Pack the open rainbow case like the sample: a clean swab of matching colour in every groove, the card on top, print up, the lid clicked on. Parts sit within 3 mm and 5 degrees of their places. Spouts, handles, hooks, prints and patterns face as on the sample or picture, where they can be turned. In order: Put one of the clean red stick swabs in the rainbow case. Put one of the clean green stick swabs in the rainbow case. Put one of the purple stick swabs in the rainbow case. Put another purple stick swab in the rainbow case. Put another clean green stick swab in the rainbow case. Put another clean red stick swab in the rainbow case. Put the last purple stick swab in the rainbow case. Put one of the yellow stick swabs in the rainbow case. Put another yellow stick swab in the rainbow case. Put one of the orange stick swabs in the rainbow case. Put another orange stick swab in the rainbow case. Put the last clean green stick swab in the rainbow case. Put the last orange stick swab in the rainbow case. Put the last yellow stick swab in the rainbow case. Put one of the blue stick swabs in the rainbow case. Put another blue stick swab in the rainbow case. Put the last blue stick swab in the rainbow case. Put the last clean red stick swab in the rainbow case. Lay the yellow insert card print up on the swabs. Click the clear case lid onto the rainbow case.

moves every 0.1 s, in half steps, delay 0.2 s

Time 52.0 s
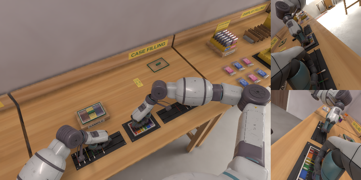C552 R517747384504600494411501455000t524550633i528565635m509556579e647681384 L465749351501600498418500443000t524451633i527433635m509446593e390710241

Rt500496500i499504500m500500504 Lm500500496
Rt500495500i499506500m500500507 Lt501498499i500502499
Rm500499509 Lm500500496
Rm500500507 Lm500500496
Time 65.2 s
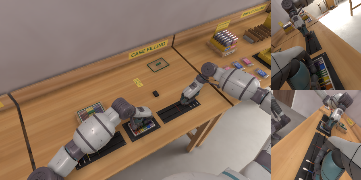C552 R590747424501600498411500455000t524550633i528566635m509554583e682680357 L521749386501600496418499443000t524455633i527428635m509446592e419714297

R472480483 L473482484
R450486473t501505498m500501498 L454488472e463490462
R432490463 L438490461e453492447
R417494455i501495497m500501497 L424492453e449496433
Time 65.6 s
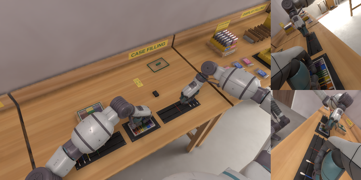C552 R588743422501600498411500455000t524550633i528566635m509554583e682680357 L518745384501600496418499443000t524455633i527428635m509446592e417712295

R412496451 L419496449500500500500e447498424
R408498450 L417498451e448496420
R410498451 L419500449500500500500e453496419
R410498451 L419498449
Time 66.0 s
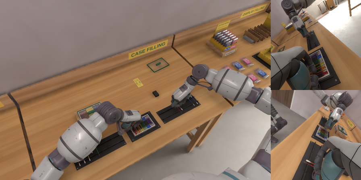C552 R572741413501600498411500455000t524551633i528566635m509556580e678680361 L504743375501600497418499442000t524455633i527428635m509446592e406711282

R410500451e463494533 L417500449
R408500450 L417500449
R408498450 L416502451
R408500450 L417500451500502500500e470488416
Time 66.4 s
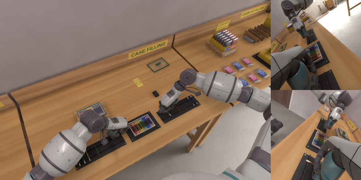C552 R553741403502600498411501455000t524551633i528566635m509556579e671680367 L487743365502600498418500442000t524455633i527428635m509446592e397710265

R410502451 L417502449e473484415
R410504451 L417502449499500502500
R410504451 L419504449
R416504453e437496536 L424504453
